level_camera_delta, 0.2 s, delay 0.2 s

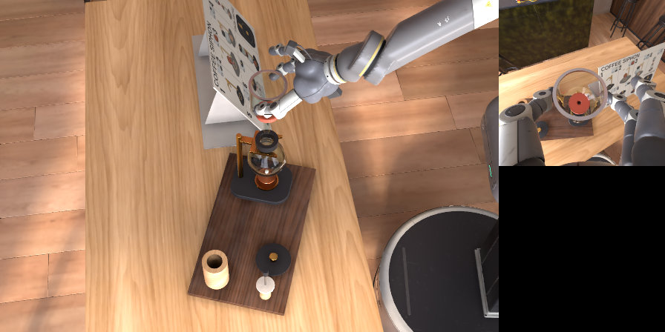R 28 1242 987, -70 66 25, 34 0 94, 75, tips 0 -54 176, 30 94 176, 0 44 178, -30 95 176. Camera 1648, -1 84 54, 100 1 0

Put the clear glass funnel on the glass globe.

R500500500500500500507t500496500i500501500m500504500r500500500
